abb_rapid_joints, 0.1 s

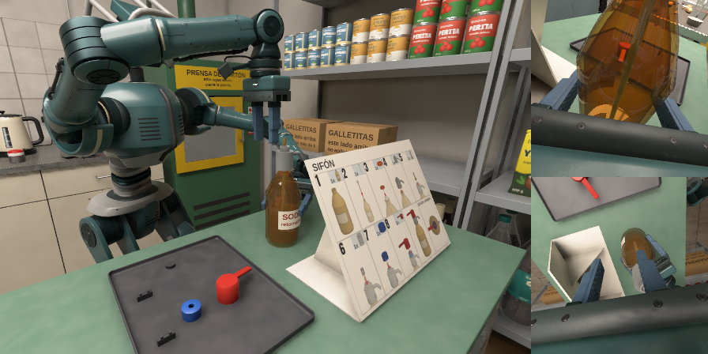R joints 116 19 -97 70 -68 99 -11, 522 -93 296, 2 0 -100, -88 47 -2, 46. L joints 77 33 -101 77 -6 40 -104, 532 -12 98, 4 -97 -25, -100 -4 -1, 92. Torso joints 392. Base. Camera 783 -618 382, -43 86 -29, 89 45 1
T_ROB_R: MoveAbsJ [116.1,19.1,-97.5,70.3,-68.0,98.7,-10.5], vmax, fine, tool0;
T_ROB_R: g_MoveTo 45.7;
T_ROB_L: MoveAbsJ [77.1,32.6,-100.7,76.5,-6.3,39.8,-103.8], vmax, fine, tool0;
T_ROB_L: g_MoveTo 92.2;
Set_torso [392.1];
Set_base [0.0,0.0,0.0];

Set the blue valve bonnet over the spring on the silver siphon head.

T_ROB_R: MoveAbsJ [113.8,27.1,-97.6,77.3,-70.5,97.6,-20.6], vmax, fine, tool0;
T_ROB_L: MoveAbsJ [77.1,32.6,-100.7,76.5,-6.3,39.8,-103.9], vmax, fine, tool0;
T_ROB_L: g_MoveTo 82.3;
Set_base [-0.3,-0.1,0.0];
